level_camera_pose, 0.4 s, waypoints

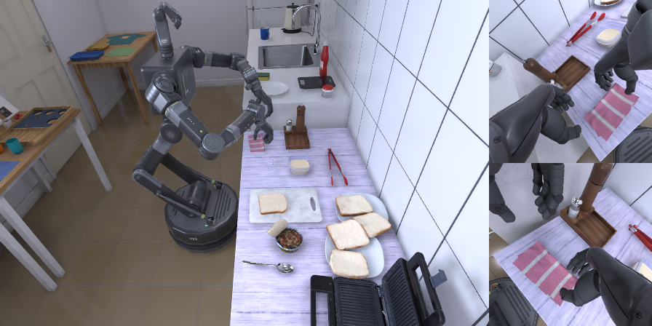R 25 888 1314, -38 92 13, 89 33 31, 40, tips 15 19 124, 21 74 125, 4 75 126, -13 75 122, -28 77 109. L 40 816 1444, -23 97 -6, -94 -20 27, 40, tips 15 -19 124, 21 -74 125, 4 -74 125, -12 -75 121, -28 -76 109. Base. Camera 953, -4 62 78, 100 7 0
R506722578462592513589533531040t500500500i500500500m500500500r500500500l500500500 L510704611477597494406480527040t500500500i500500500m500500500r500500500l500500500 B500500500

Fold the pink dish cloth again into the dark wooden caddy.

R504722582469595505579523557040i500500501m500501500 L510691614496600499412497547041m500499500
